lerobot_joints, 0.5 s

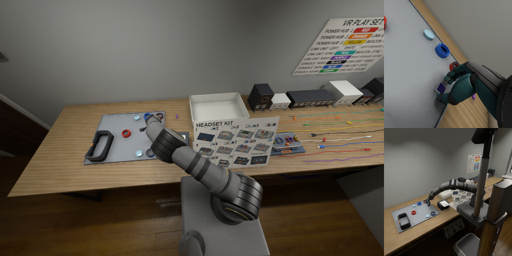R joints -58 66 -31 72 9 16 37, 546 339 816, 0 0 -100, 99 13 0, 35, tips 12 16 104, 18 63 105, 3 63 105. Torso joints 578. Base. Head -5 55. Camera 12 153 1539, 57 -5 -82, -9 -100 0
{"j1.pos": -58.4, "j2.pos": 66.2, "j3.pos": -30.5, "j4.pos": 72.4, "j5.pos": 9.4, "j6.pos": 16.3, "j7.pos": 36.7, "grip.pos": 43, "thumb_x.pos": 12.2, "thumb_y.pos": 15.6, "thumb_z.pos": 104.2, "index_x.pos": 18.0, "index_y.pos": 62.7, "index_z.pos": 105.4, "middle_x.pos": 3.0, "middle_y.pos": 63.0, "middle_z.pos": 105.4, "t1.pos": 577.7, "forward.pos": 0.0, "left.pos": 0.0, "turn_left.pos": 0.0, "pan.pos": -5.1, "tilt.pos": 55.0}

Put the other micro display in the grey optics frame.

{"j1.pos": -58.4, "j2.pos": 68.0, "j3.pos": -30.5, "j4.pos": 71.8, "j5.pos": 9.7, "j6.pos": 15.2, "j7.pos": 37.5, "grip.pos": 45, "thumb_x.pos": 12.3, "thumb_y.pos": 14.8, "thumb_z.pos": 104.2, "index_x.pos": 18.2, "index_y.pos": 63.2, "index_z.pos": 105.4, "middle_x.pos": 3.0, "middle_y.pos": 63.5, "middle_z.pos": 105.3, "t1.pos": 577.7, "forward.pos": 0.0, "left.pos": -0.1, "turn_left.pos": 0.0, "pan.pos": -5.1, "tilt.pos": 55.0}
